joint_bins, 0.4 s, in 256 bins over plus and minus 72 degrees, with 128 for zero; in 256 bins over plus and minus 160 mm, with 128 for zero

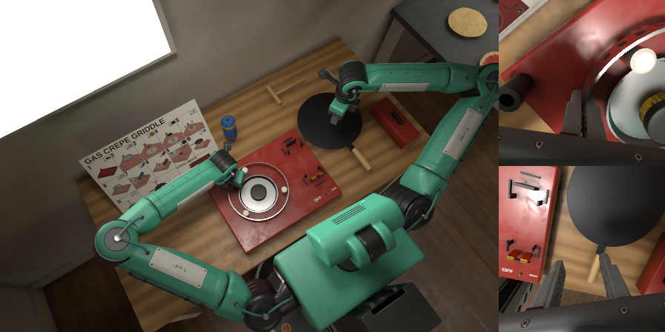R joints 135 60 -111 124 -62 94 -144, 428 -279 252, 0 -1 -100, 42 -91 1, 42. L joints 118 36 -118 122 -76 69 34, 463 130 92, 0 -1 -100, -70 -71 1, 3. Torso joints 599. Base. Camera 74 235 1280, 33 -16 -93, -52 -85 -4

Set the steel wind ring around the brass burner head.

128 128 128 128 128 128 128 97 126 128 127 128 125 126 129 0 128 128 128 128
